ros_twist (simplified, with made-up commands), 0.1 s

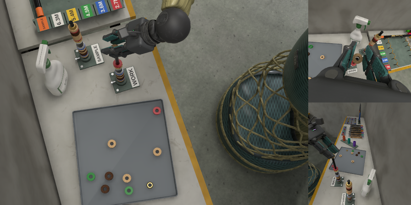R 769 39 343, 71 0 -71, 0 -100 -1, 28. Camera 642 452 1371, -1 -24 -97, -100 -8 2

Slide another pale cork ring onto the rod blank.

twist: {linear: {x: -0.003, y: -0.002, z: -0.045}, angular: {x: 0.00, y: 0.00, z: 0.00}}
gripper: {position: 0.000}
